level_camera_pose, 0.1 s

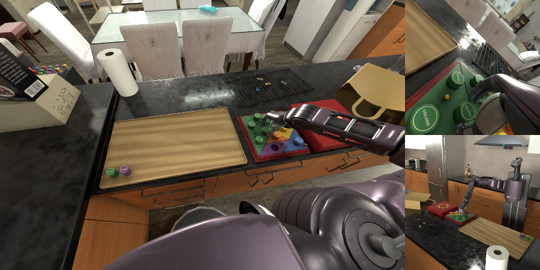R 284 494 372, -1 100 -2, -18 2 98, 45, tips 13 10 105, 20 67 106, 5 67 106, -8 34 49, -18 34 44. Base. Head -19 56. Camera 546, 0 83 56, 100 0 0
R571624343499600498482502598045t500500500i500500500m500500500r500500500l500500500 B500500500 E500500

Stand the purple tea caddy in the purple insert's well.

R566619342499600499480501598047i500501500m500503500r500500503l500498504
